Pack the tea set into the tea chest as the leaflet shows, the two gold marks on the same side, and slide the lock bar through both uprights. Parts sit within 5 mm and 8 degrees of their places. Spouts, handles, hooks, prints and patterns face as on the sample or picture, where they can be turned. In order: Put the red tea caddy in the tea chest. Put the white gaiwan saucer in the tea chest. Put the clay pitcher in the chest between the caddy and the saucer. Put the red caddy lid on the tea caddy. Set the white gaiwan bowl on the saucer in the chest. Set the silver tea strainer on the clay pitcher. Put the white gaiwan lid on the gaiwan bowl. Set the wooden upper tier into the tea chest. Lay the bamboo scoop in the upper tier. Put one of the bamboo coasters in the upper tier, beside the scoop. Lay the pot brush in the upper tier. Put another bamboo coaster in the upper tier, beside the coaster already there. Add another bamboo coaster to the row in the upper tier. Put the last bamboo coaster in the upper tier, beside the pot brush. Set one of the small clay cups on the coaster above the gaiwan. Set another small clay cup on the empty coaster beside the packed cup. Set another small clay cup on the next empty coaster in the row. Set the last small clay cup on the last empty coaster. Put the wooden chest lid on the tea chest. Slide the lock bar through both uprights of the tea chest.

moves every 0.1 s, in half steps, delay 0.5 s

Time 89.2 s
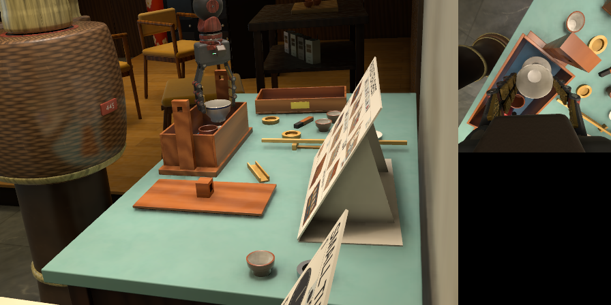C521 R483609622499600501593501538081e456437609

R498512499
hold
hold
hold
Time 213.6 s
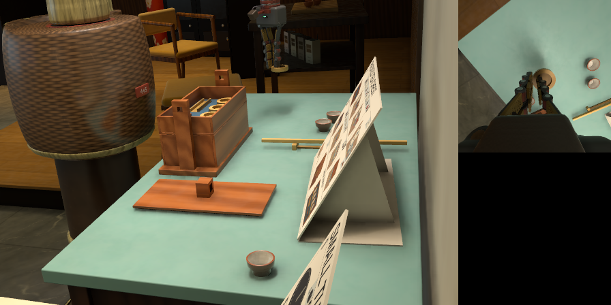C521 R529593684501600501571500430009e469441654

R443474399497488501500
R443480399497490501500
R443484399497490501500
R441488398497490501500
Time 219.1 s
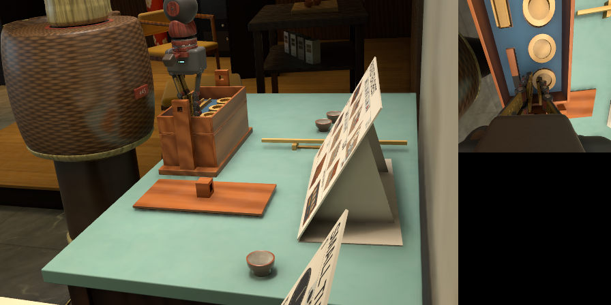C521 R468603579499600500593501463009e450431589

R498476499
R500456500
R503442503
R508432507
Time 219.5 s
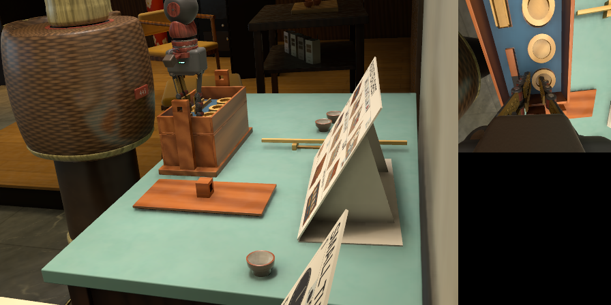C521 R468603579499600500593501463019e451432589

R515432512502502501500
R526436516502504501500
R536442523502504501540
R546454531502506501540
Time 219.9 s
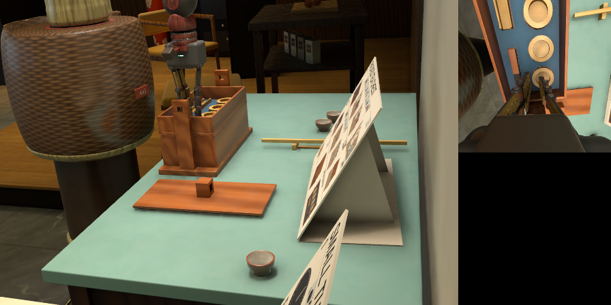C521 R469598579499600499593501463019e448428590

R554466538502506501540
R566480547500508500540
R580490554501508498540
R590504560503510499537
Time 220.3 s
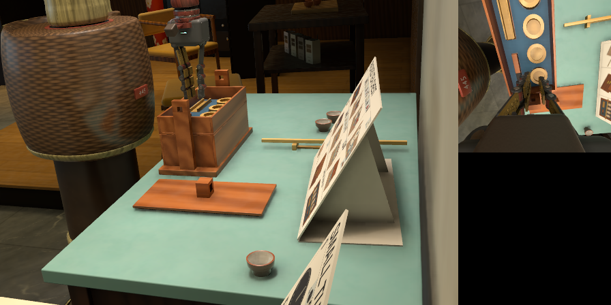C521 R473585582499600500592501461019e442418595

R591516563503510499500
R591526563503510499500
R590532562501510498500
R588538560501512496500
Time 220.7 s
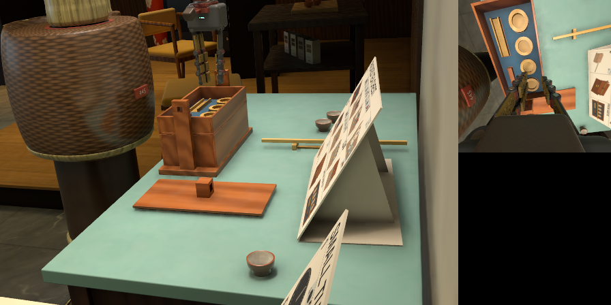C521 R485579590498600499590501457037e443414602

R588540560501512496500
R588540560503510497500
R588540560503510499500
R588542560501510498500
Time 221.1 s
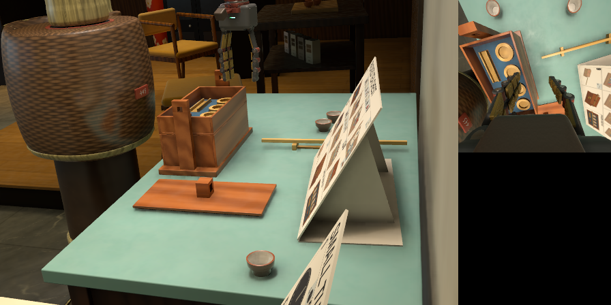C521 R505583603498600500587502451069e455420608

R588542560501510496500
R588540560501510496500
R589540558501510496500
R589540558501510496500
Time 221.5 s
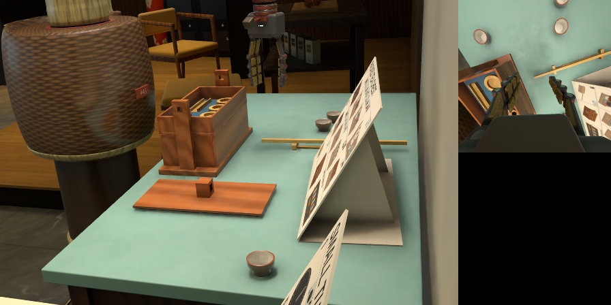C521 R523592615498600500583501444069e468431615

R587540557503510499500
R585538556503510499500
R582536555501510496500
R569532548501508496500
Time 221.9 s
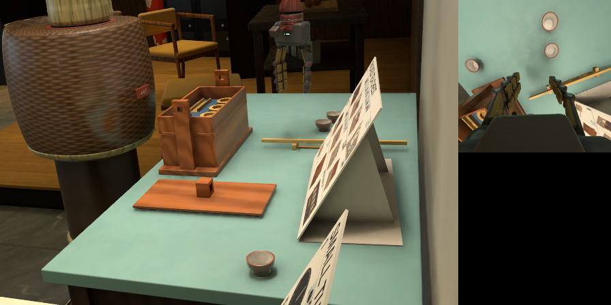C521 R542600627498600500579501438069e480444622

R557524537501506496500
R536516523501504496500
R521508512
R509500504501502498500
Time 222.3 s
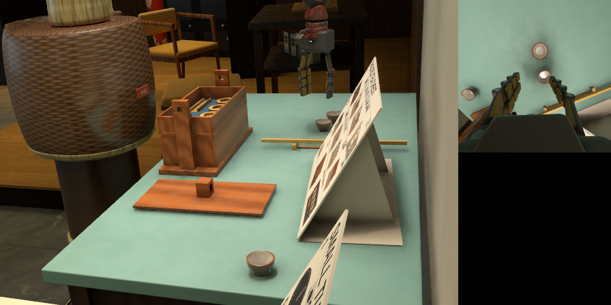C521 R560609639498600500574502433069e490459629

hold
hold
hold
hold
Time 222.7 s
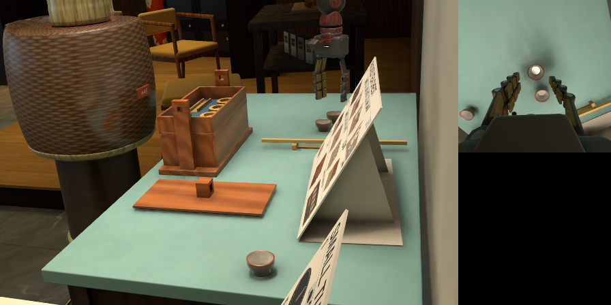C521 R571614646499600500571501430069e495471633

hold
hold
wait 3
R496494499
hold
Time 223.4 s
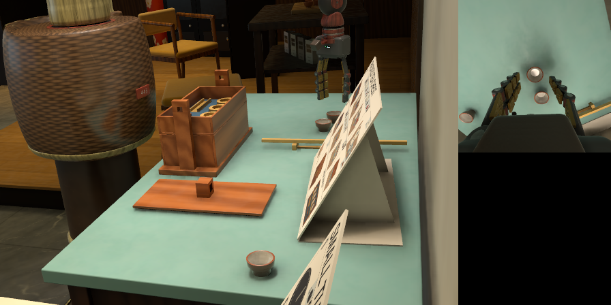C521 R572615647500600500571501429069e496472633

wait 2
R496504499
R496514499
R496530499
R499538497
R497542497
R496536499
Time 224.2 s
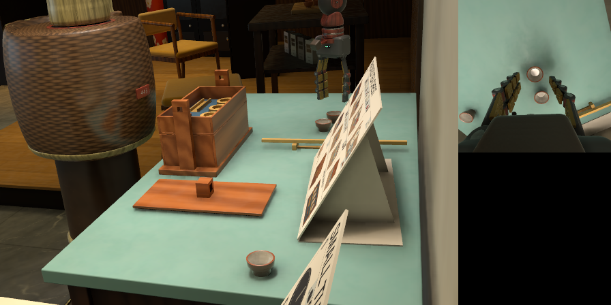C521 R572615647500600500571501429069e496472633

R498526499
R498516499
R496506499
hold
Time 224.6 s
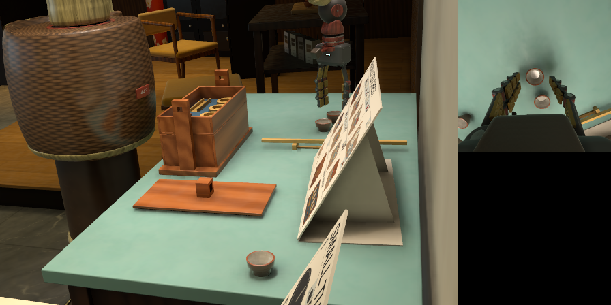C521 R572622646499600500571501429069e497477633

Re496518500
R498494499501498498473
hold
R496496499500500500500
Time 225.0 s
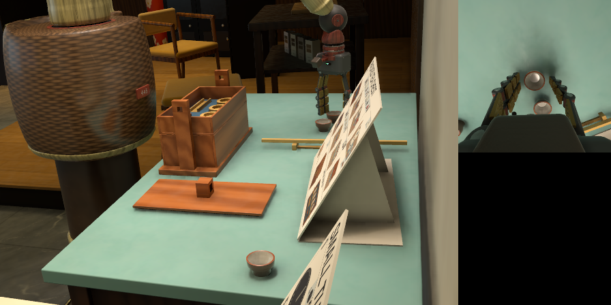C521 R572628646499600500571501429069e498483634

hold
hold
hold
hold
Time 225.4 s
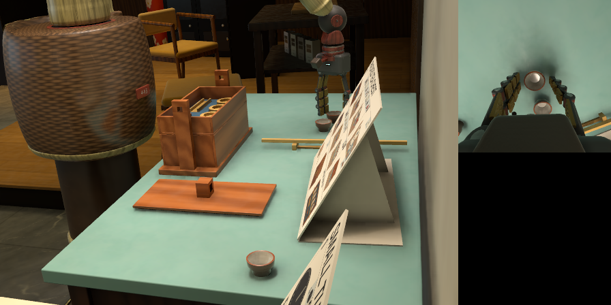C521 R572627646500600501571500430069e498483633

hold
R496496499500500500492
hold
hold
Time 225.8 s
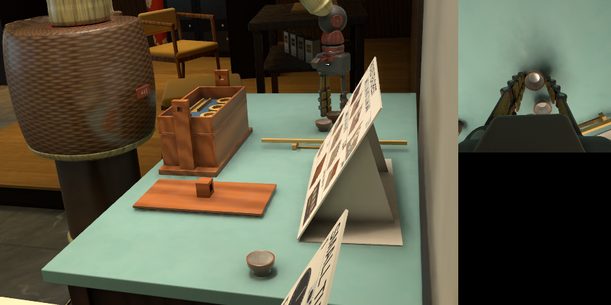C521 R572627646500600500571500430048e498483633

hold
hold
R498496499500500500504
hold
hold
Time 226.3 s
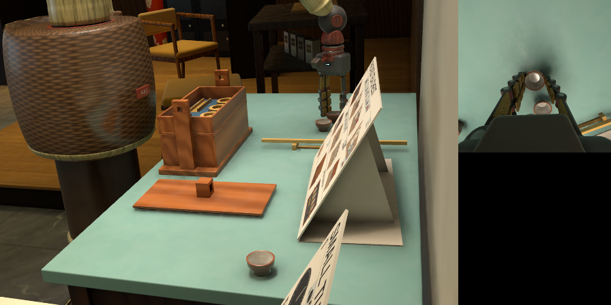C521 R572627646500600500571500430047e498483633

R496486499
R492476499501498498500
R484460496501494498500
R471450493500488500500
R453442488498480499500
R436442484497474501500
R422438481499468502500
